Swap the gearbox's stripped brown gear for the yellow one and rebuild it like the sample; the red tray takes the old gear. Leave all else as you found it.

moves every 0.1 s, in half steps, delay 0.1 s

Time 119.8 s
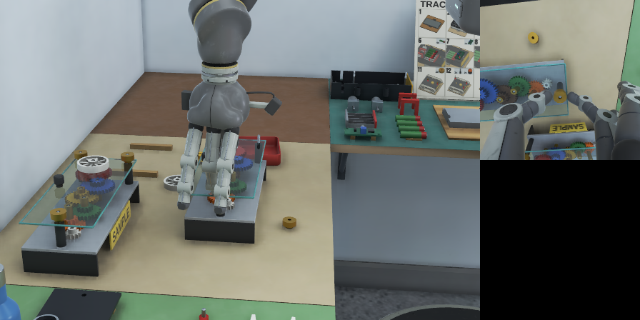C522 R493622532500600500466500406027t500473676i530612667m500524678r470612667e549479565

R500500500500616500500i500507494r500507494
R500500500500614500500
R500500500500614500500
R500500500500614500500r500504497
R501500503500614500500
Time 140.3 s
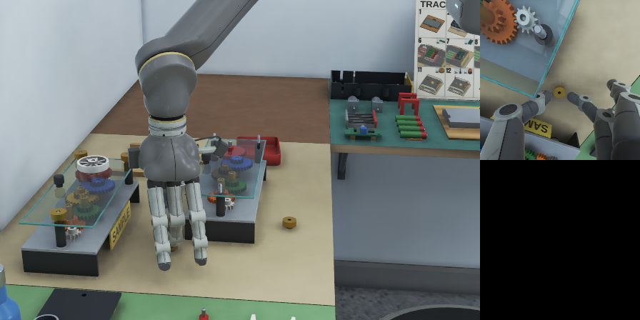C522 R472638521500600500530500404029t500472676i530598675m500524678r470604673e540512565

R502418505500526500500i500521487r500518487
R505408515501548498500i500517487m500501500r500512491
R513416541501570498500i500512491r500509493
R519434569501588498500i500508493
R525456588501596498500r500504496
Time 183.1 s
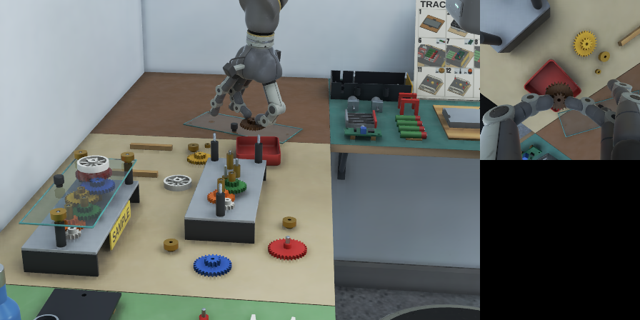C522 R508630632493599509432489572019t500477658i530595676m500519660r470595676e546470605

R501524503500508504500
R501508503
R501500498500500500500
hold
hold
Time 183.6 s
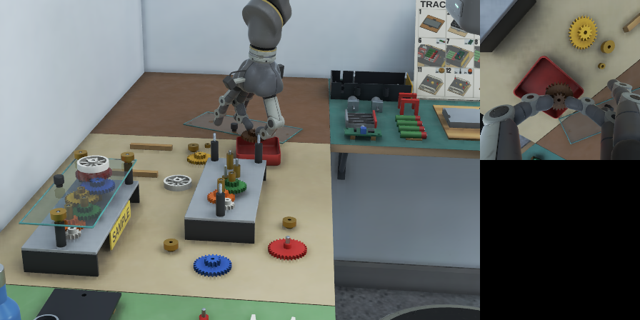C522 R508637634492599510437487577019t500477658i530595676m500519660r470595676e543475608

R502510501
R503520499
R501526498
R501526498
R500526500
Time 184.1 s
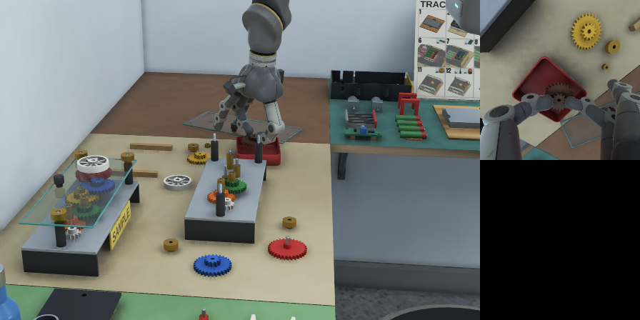C522 R509640633492599510437487576019t500477658i530595676m500519660r470595676e542478609

R499524502
R502516501
hold
hold
hold
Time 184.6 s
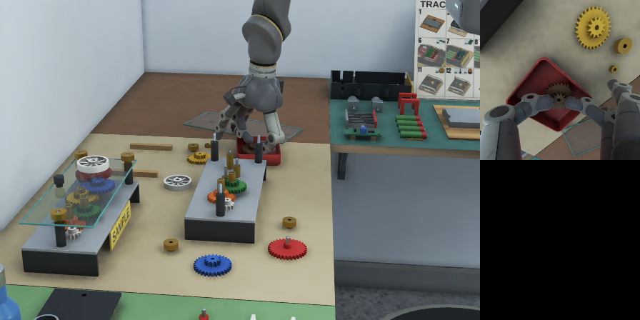C522 R509645633492599510437487576019t500477658i530595676m500519660r470595676e540483610

Rt500505498m500493497
R500498500t500502499m500497499
R500496500t500499500m500501500
R500494500t500497500m500502500
R500482500t500496500m500504500
R498468499500496500500i500508496m500506500r500509496
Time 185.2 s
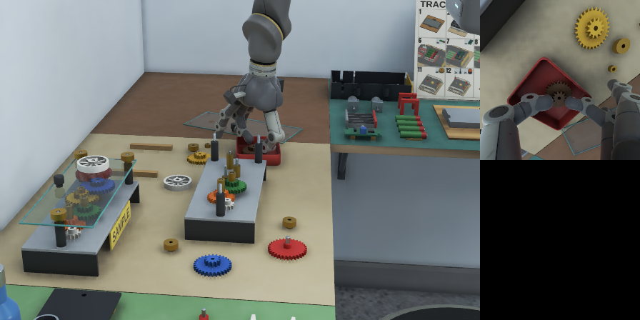C522 R509644633492599510437487576021t500475658i530595676m500520660r470595676e540482610

R482460496500478496500i500516491r500517491
R463464491499458491500i500517491r500517491
R430484481497442490500i500516490m500501500r500516489
R404506471495436490500i500513490r500514489
R395514467495434490500i500511491r500511491e474560495
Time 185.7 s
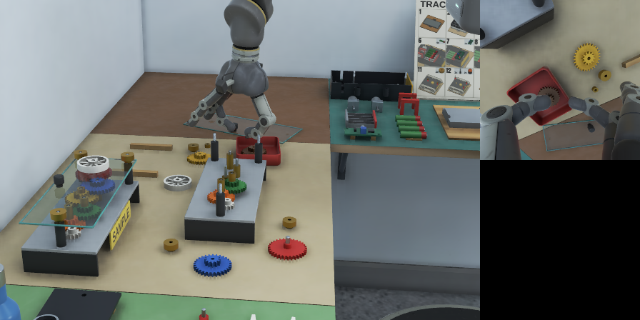C522 R498637630495600506414492550029t500473658i530614665m500525660r470614665e542478608

R399518469495434492500t500501500i500509493r500508494e476564502
R429526478496440494500i500505496r500504497e480562518
R461534490495450496500
R484524496496472499500
Rr500502498
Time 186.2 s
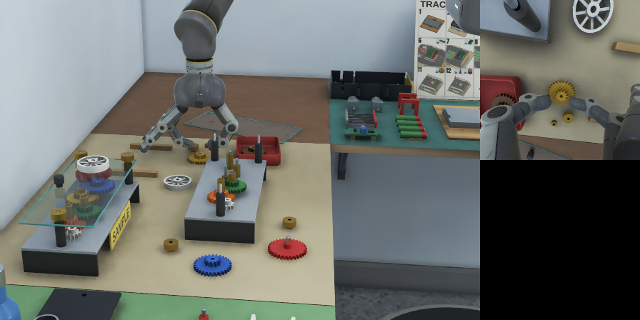C522 R478644624501600500400501498028t500473658i530624657m500525660r470623659e536495610

hold
Rr500503497
R499502502499498502500i500501500
R499502502499486502500
R499502502500474500500r500503497
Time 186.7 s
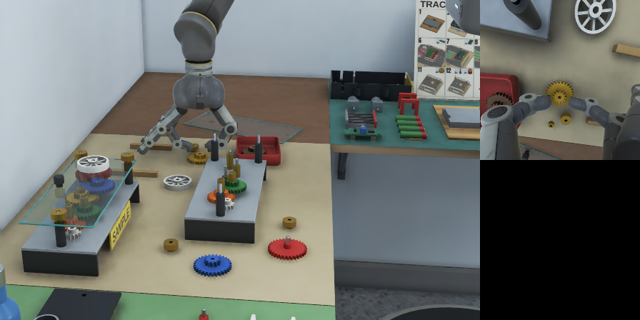C522 R478644624500600500400500494028t500473658i530625657m500525660r470622659e536496612

R499502502500470500500
R499506502500472500500
R499512502500482500500
R500516500
R500512500
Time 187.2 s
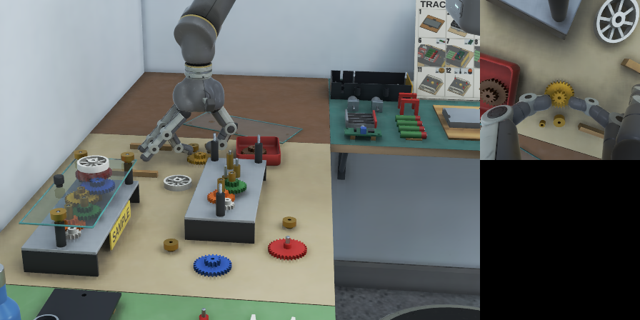C522 R478646624500600500404500472028t500473658i530625657m500525660r470622659e536497615

hold
hold
hold
R500502500t500505500m500495500r500503498
hold
Rm500495500
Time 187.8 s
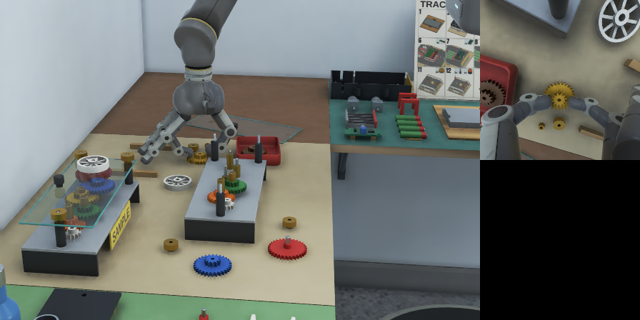C522 R478647624500600500404500473024t500475658i530625657m500523660r470623658e536499615

Rt500503500m500494500
Rt500499499m500498499
Rt500501498i500497503m500495497r500497502
Ri500494505r500493506
Rt500503499i500493506m500495498r500493506
R500494500t500504499i500494505m500495498r500494505
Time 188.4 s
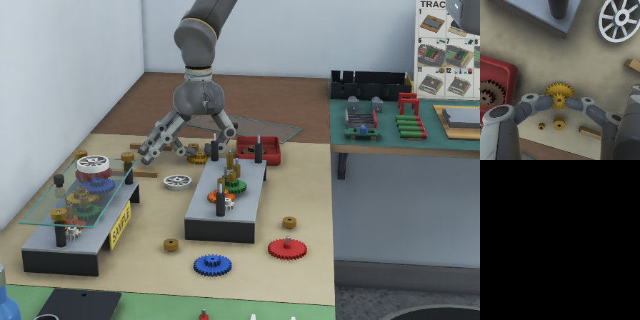C522 R478647624500600500404500473019t500476658i530623659m500519660r470622659e536499615

R500488500t500505498i500492506m500494497r500492506
R500484500i500492506m500493497r500492506
R500484500t500506498i500492506m500492497r500492505
R500488500t500506497i500492505m500491496r500492505
Ri500494504r500492505
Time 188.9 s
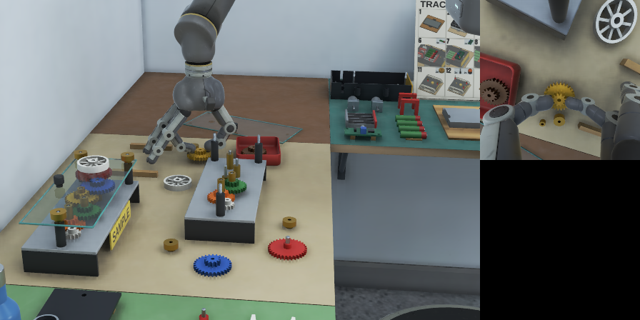C522 R478645624500600500404500473019t500477658i530612668m500519660r470611668e536496615

R500500500t500506497r500492505
Ri500495503r500492505
R500496500
R501470498500506500500
R502438494500510500500
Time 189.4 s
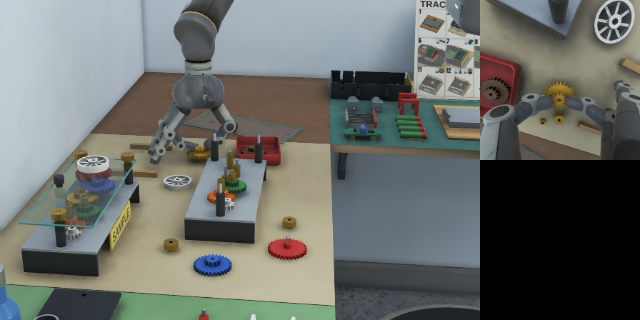C522 R478644624500600500404500473019t500477658i530603673m500519660r470599675e536495615

R504416482500512500500
R510408467500512500500i500498501
R516416446501512498500
R521432427501512498500
R523458408501512498500
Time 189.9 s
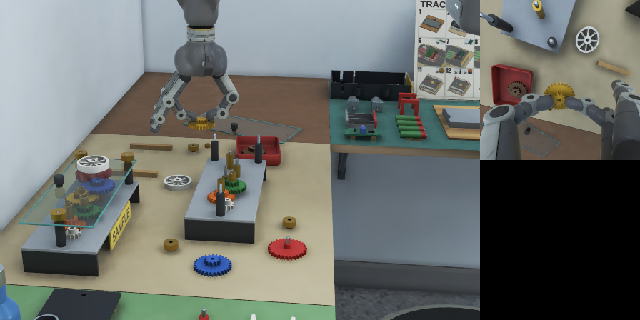C522 R480623617499600500401499484019t500477658i530601674m500519660r470598675e542477608

R527478399501512498500
R529494398499512497500
R528498397498512499500
R528500397501512498500
R528502397501512498500
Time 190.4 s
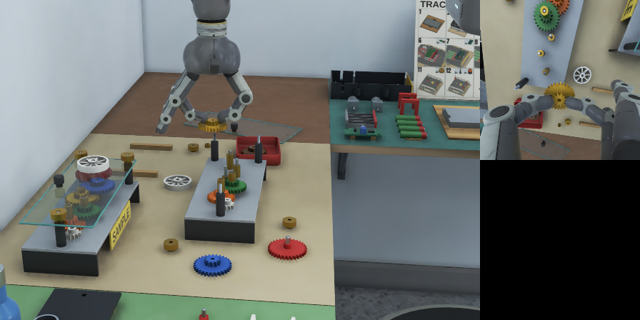C522 R487617590499600500400499496019t500477658i530601674m500519660r470598675e547469591

R527512403500512500500
R525526415500512500500
R516538446498510499500
R507540475498508499500
R502526494
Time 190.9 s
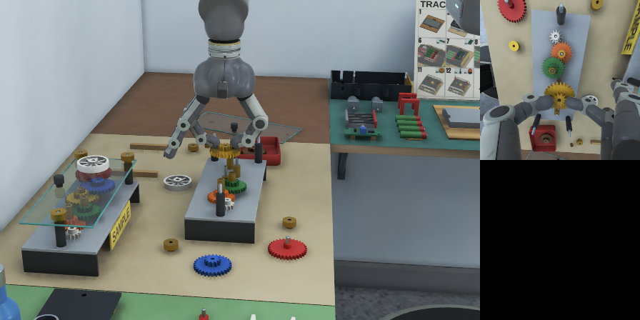C522 R494622567500600500400500507019t500477658i530601674m500519660r470598675e549471574

R500508500
R500498500499500502500
hold
hold
hold
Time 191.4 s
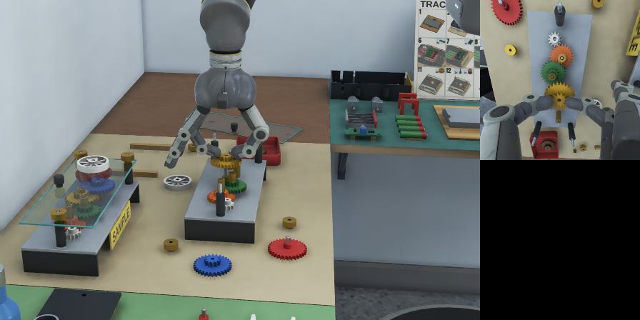C522 R494625566500600500400500509019t500477658i530601674m500519660r470598675e548474574

R498502499500502500500
R498504499
R500506500
R499510502
R502512501
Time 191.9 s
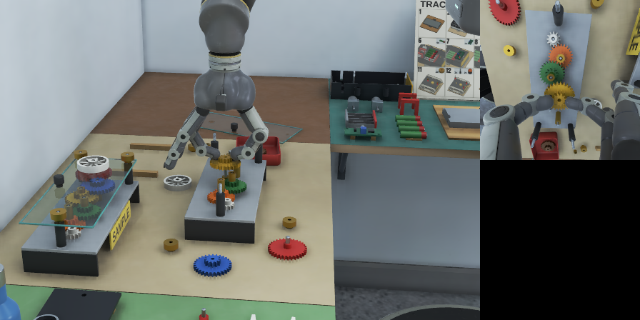C522 R494626566500600500400500510019t500477658i530601674m500519660r470598675e548475574

R502512501
R500510500
R500510500
R500510500
R499510502
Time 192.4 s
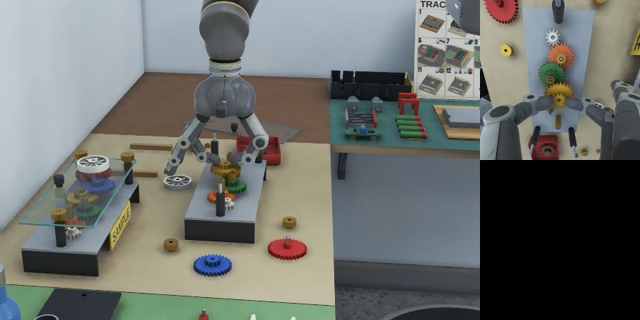C522 R494629566500600500400500510019t500477658i530601674m500519660r470598675e547477573

R499512502
R500512500
hold
hold
hold
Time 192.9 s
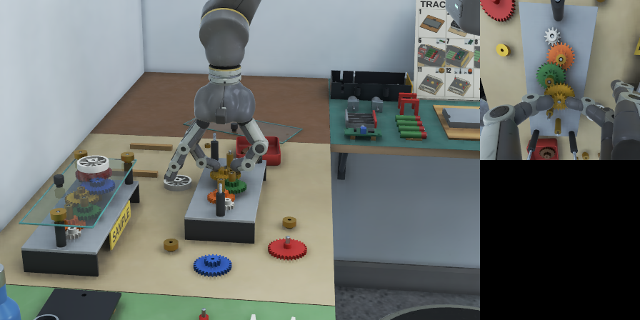C522 R494632566500600500400500510019t500477658i530601674m500519660r470598675e546479573

hold
Rt500504498i500499500m500495498
R500498500t500501500i500499500m500499500
Rt500499500i500501500m500501500
R500494500t500497500i500501500m500503500
R499482502500502500500t500495500m500504500
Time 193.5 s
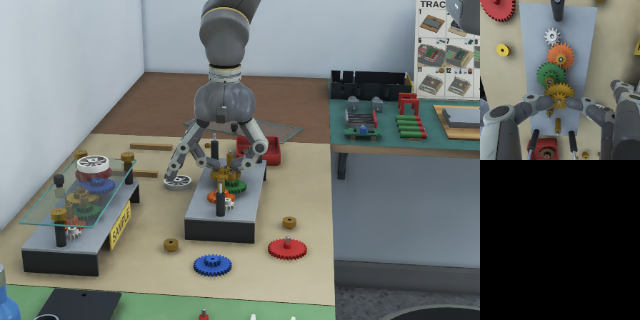C522 R494631566500600500400500510019t500477658i530601674m500519660r470598675e546479573

R500466504t500497500i500507495m500505500r500509495
R499452515500506500500i500512492m500503500r500515491
R495444530500512500500i500514491r500516490
R490458562501516498500i500516489r500514491
R487480591501516498500i500513490r500511491
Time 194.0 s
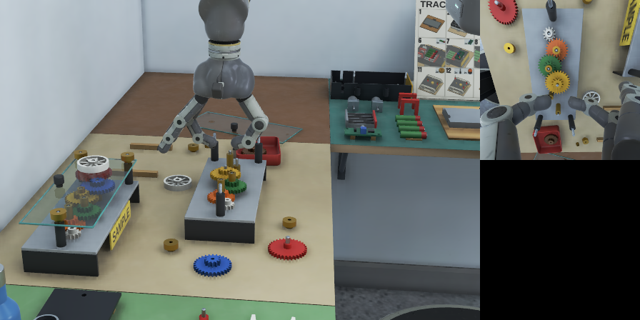C522 R492619573499600500402499518027t500473658i530615665m500524660r470614666e550470577

R485502603500516500500r500509492
R483516604500516500500i500505496r500505496
R483522603500514500500r500507494
R484524605500514500500i500501499
R484524605500516500500
